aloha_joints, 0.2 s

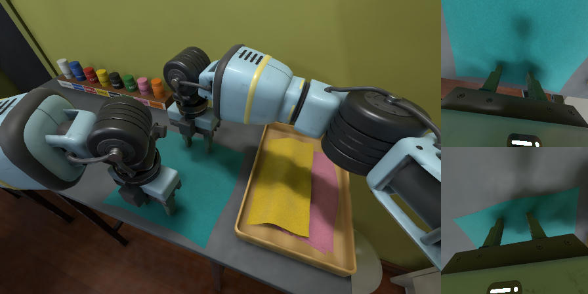R joints 117 0 -84 63 -98 93 -91, 575 38 14, 0 0 -100, -44 -90 1, 48. L joints 115 35 -85 122 -95 94 -120, 414 118 18, -1 1 -100, -44 -90 0, 51. Torso joints 314. Base. Head -3 49. Camera 221 -4 412, 66 -3 -75, -5 -100 0
[2.012, 0.618, -1.490, 2.127, -1.652, 1.640, -2.096, 0.46, 2.042, -0.003, -1.473, 1.106, -1.708, 1.616, -1.581, 0.44, 0.314, 0.000, 0.000, 0.000, -0.049, 0.851]

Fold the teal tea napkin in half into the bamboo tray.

[2.006, 0.618, -1.494, 2.126, -1.660, 1.636, -2.097, 0.46, 2.038, -0.004, -1.476, 1.103, -1.711, 1.611, -1.582, 0.44, 0.314, 0.000, 0.000, 0.000, -0.049, 0.851]
